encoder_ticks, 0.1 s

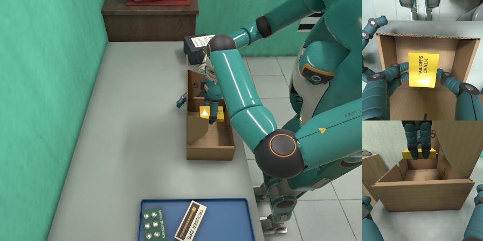R joints 26 39 -33 89 118 -56 4, 407 -54 835, 3 96 -26, 100 -3 1, 126, tips 0 -102 126, 12 102 129, -12 103 128. L joints 73 33 -60 103 73 -98 -13, 409 33 903, 2 -2 -100, 4 100 -2, 50, tips 0 34 145, 12 -33 146, -12 -33 147. Torso joints 486. Base. Camera 514 585 1500, -1 -65 -76, -100 2 0
2349,2494,1667,3063,3390,1415,2093,126,0,-102,126,12,102,129,-12,103,128,2877,2421,1367,3215,2878,929,1900,50,0,34,145,12,-33,146,-12,-33,147,486,0,0,2048

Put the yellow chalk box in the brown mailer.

2349,2494,1667,3063,3390,1415,2092,126,0,-102,126,12,102,129,-12,103,128,2858,2414,1367,3205,2862,962,1883,35,0,23,143,12,-24,145,-12,-24,145,486,0,0,2048
